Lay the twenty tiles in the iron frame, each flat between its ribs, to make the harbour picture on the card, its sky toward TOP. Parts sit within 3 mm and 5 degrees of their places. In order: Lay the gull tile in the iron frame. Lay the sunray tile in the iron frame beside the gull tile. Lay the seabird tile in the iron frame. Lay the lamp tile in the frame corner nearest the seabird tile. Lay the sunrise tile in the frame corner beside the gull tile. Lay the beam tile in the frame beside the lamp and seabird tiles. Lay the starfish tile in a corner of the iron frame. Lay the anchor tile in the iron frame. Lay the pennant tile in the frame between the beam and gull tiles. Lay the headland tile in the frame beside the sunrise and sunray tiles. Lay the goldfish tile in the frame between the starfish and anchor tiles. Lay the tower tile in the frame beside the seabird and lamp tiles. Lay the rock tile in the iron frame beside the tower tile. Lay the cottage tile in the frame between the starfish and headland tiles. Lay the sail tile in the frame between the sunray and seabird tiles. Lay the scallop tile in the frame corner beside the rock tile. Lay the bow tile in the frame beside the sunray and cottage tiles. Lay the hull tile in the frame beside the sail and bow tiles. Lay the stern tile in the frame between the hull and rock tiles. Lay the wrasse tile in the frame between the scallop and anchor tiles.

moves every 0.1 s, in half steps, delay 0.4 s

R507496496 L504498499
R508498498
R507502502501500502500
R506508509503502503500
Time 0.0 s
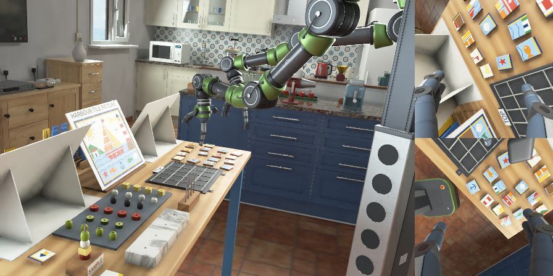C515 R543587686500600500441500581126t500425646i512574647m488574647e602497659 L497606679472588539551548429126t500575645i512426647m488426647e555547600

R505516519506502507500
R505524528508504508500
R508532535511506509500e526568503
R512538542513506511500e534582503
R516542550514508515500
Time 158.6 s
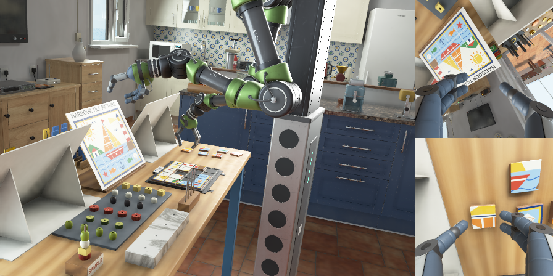C515 R491635724501600499595499469053t500465645i512535647m488535646e558549656 L432553578434566536428458445054t500536645i512465647m488466646e555538524

R501530499
R500526500
hold
R501508499
hold
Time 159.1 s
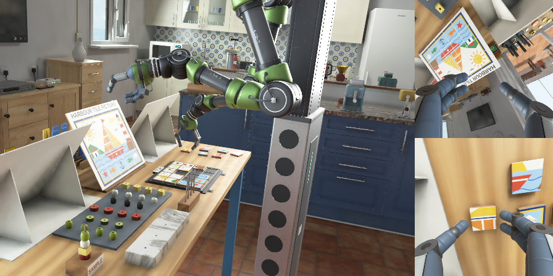C515 R491637724501600500595499469053t500465645i512535647m488535646e557548656 L432553578434566536428458445054t500536645i512465647m488466646e555538524

Rt500504500i500496500m500496500
Ri500495500m500495500
hold
Rt500504500i500495500m500496500
Rt500502500i500499500m500499500
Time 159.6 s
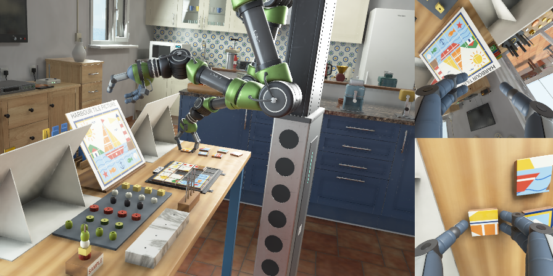C515 R491640724501600500595499469053t500465645i512535646m488535646e556548658 L432553577434566536428458445054t500536645i512465647m488466646e555537524

Rt500504500i500497500m500497500
hold
Rm500496500
R503504497499500499500t500504499
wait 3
R503488497
R502472496500498500500
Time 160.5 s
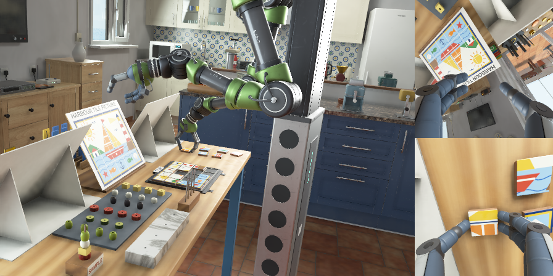C515 R491640724501600500595499469046t500468645i512531647m488531647e556548658 L432553577434566536428458445054t500536645i512465647m488466646e555538524

R501460492501484501500
R500458482501466501500
R501462467501438501500
R501468456500412500500
R499476448500392503500
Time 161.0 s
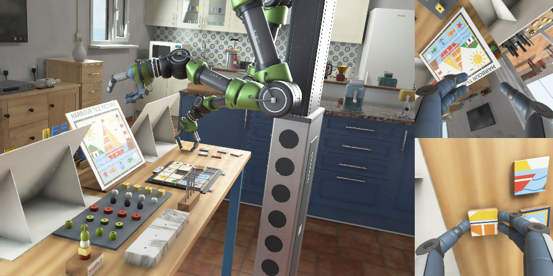C515 R491638724501600500595499470045t500469645i512531647m488530647e557548657 L432553578434566536428458445054t500536645i512465647m488466646e555538524

R498480443500384503500
R496484442500380503500
R498486440500378503500
R498488440500378503500
R498490440501378501500
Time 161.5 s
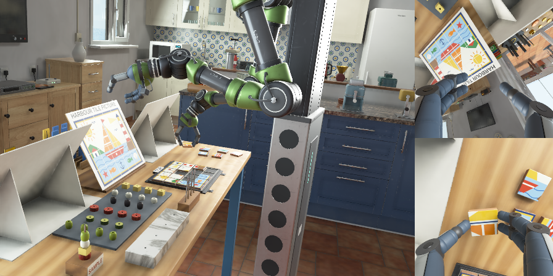C515 R491631717501600501599499516045t500469645i512531647m488530647e558549655 L432553577434566536428458445054t500536645i512465647m488466646e555538524

R498492440503378500500
R499494439506378500500
R501494438515380505500
R502496436525384513500
R502496436530386516500t500504500i500497499m500496499
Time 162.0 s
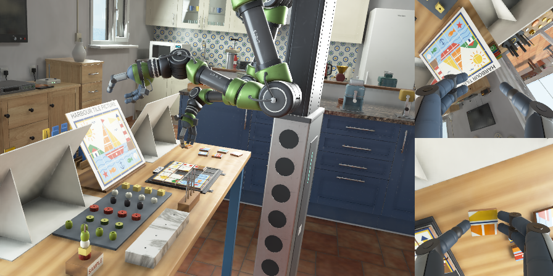C515 R490628704497600502541499591045t500469645i512531647m488530647e555548657 L432553578434566536428458445054t500536645i512465647m488466646e555538524

R504498438530384516500
R502498442528382510500
R502498445524382503500
R500498446520382496500
R499498448519382488500
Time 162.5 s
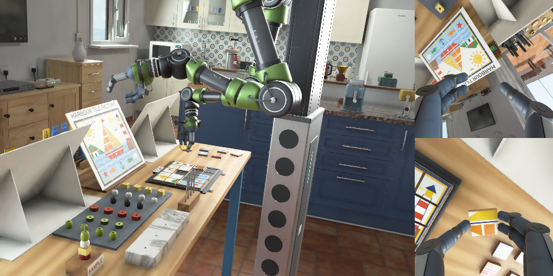C515 R489628691485598511456483588045t500469645i512531646m488530647e557549652 L432553578434566536428458445054t500536645i512465647m488466646e555538524

R498500446517382483500
R496500445515382478500
R496500442513384472500
R497500439512384468500
R497500439513384475500
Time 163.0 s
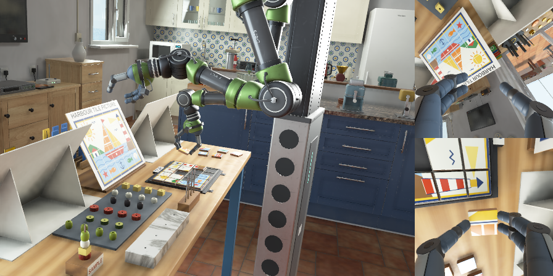C515 R489627679475597509405474519045t500469645i512530646m488530647e564549646 L432553577434566536428458445054t500536645i512465647m488466646e555538524

R498502440514382485500
R501504441513380494500
R501504441513380499500
R502504442513380499500
R502504442513380499500
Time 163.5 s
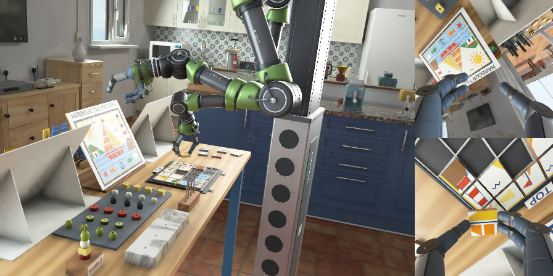C515 R488628666490599503423494436045t500469645i512530646m488530647e563549646 L432553577434566536428458445054t500536645i512465647m488466646e555538524

R501504441513380499500
R499506442514380501500
R499508442514380501500
R499510442514380501500
R501512443513386499500
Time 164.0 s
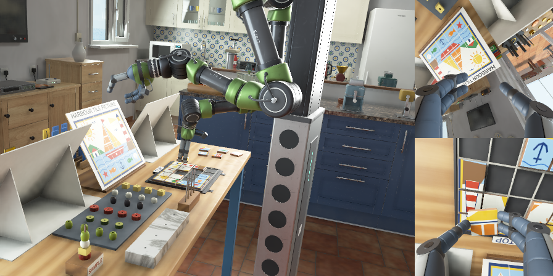C515 R488629655490599504494503400045t500469645i512530646m488530647e574549647 L433553577434566536428458445054t500536645i512465647m488466646e555538524

R500512449513396499500
R500514460510418499500
R499514472507442502500
R498510483503468500500
R501506492500486500500
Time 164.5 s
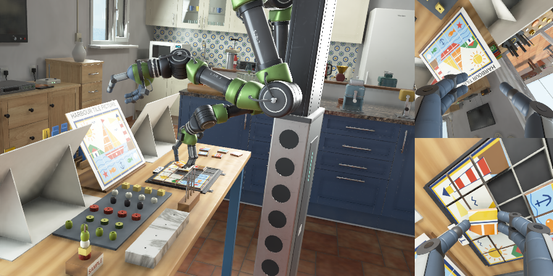C515 R488631641488599505579513440045t500469645i512530646m488530647e585547652 L433553577434566536428458445054t500536645i512465647m488466646e555538524

hold
R501500499499498501500
hold
hold
hold
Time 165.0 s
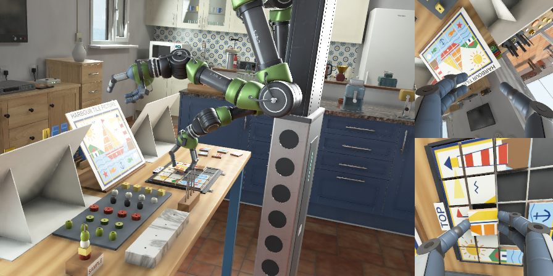C515 R487633636486599505594515470045t500469645i512530646m488530647e587547653 L432553577434566536428458445054t500536645i512465647m488466646e555538524

R501510501499498501500
R501520501497498503500
R501524501
R501522501t500503499i500498500m500497499
Rt500501500i500499500m500499500
Rt500499500i500501500m500501500
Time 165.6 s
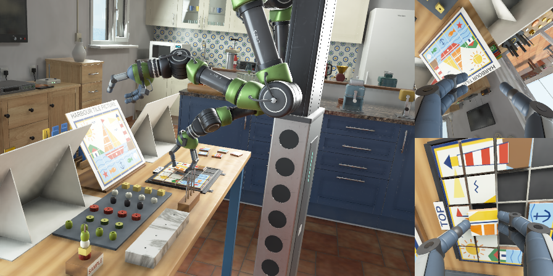C515 R487634636486599504594515471045t500469645i512530646m488530647e587547653 L433553577434566536428458445054t500536645i512465647m488466646e555538524

R500500500t500498500i500502500m500502500
Rt500497500i500504500m500504500
Rt500497500
Ri500504500
Rm500502500
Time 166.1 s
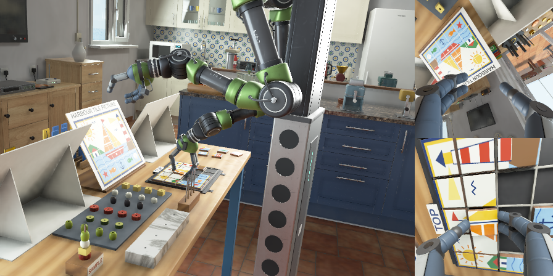C515 R488638637485599503595516471046t500468646i512531646m488531647e587547652 L433553577434566536428458445054t500536645i512465647m488466646e555538524

Ri500503500
Rm500502500
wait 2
R500486500
R501472501
R505460512500506500500i500499500
R510458529497514500500
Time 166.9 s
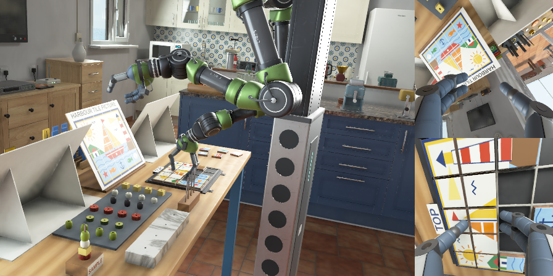C515 R487637637485599503595516471053t500464645i512535646m488535646e587547652 L433553577434566536428458445054t500536645i512465647m488466646e555538524

R519462558495530497500
R526470587492546497500
R538480616490564495500
R543486636490576495500
R548494647491582492500
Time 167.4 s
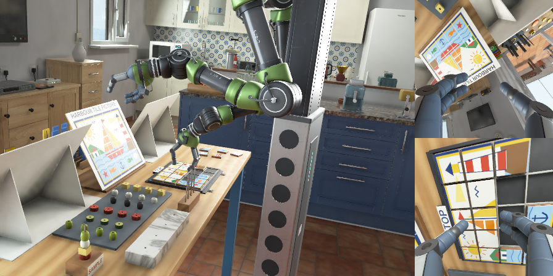C515 R488631640485599503593515466054t500464645i512535646m488535646e590546652 L432553577434566536428458445054t500536645i512465647m488466646e555538524

R549500652491584492500
R549504655492584491500
R549508655495584491500
R549512655496584490500
R549516652496584490500
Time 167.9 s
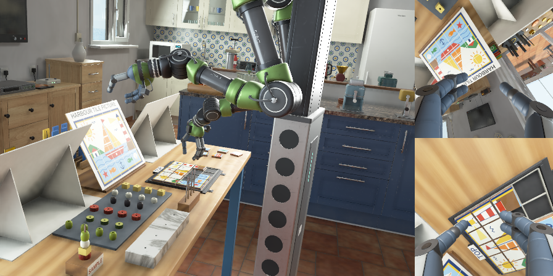C515 R497628666490600501566507425054t500464645i512535646m488535646e595545644 L433553577434566536428458445054t500536645i512465647m488466646e555538524

R545520639496578490500
R539524623499568490500
R530524594501552492500
R520524565503536495500
R512516535502520496500
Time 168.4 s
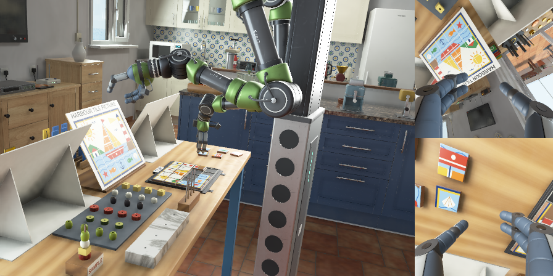C515 R507630698496600499510499401054t500464645i512535646m488535646e582548636 L433553577434566536428458445054t500536645i512465647m488466646e555538524

hold
hold
hold
hold
R501512501
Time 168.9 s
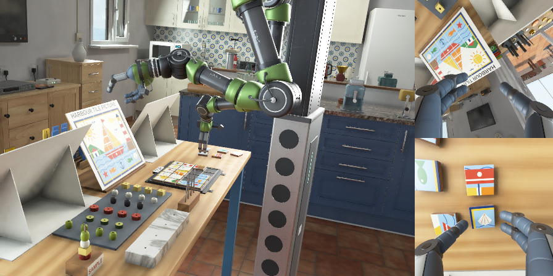C515 R512635714499600498479498402054t500464645i512535646m488535646e569549643 L432553578434566536428458445054t500536645i512465647m488466646e555538524

R501526501
R501532501
R501526499501500501500
R501516499
hold
Rt500499500
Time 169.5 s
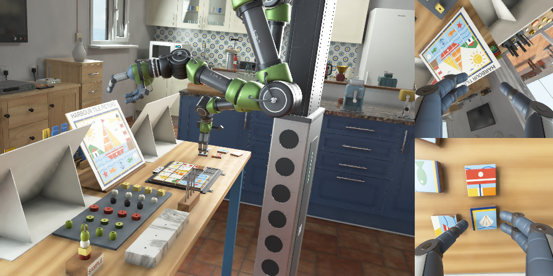C515 R512637715500600499478499402054t500464645i512535646m488535646e568549644 L432553577434566536428458445054t500536645i512465647m488466646e555538524

Rt500504500i500496500m500496500
Rt500505500m500495500
Ri500496500
Rt500504500i500496500m500495500
Ri500498500m500498500
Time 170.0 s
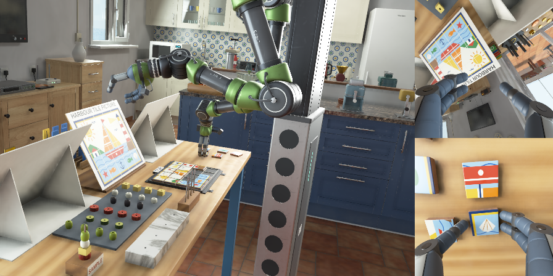C515 R512640715500600500478500402054t500465645i512535646m488535646e567549645 L433553577434566536428458445054t500536645i512465647m488466646e555538524

Rt500505500i500497500m500497500
Rt500505499i500498500
Ri500497500
Rt500505499m500497499
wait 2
R501488499
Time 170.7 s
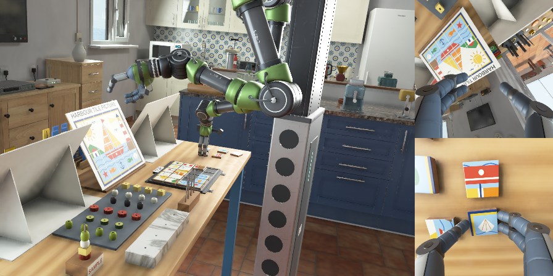C515 R512640715500600500478500402045t500468645i512530646m488530647e567549645 L433553577434566536428458445054t500536645i512465647m488466646e555538524

R502472496
R502454487
R505448469500502500500
R508450434501502499500
R512456396504504499500
R517468362504506499500
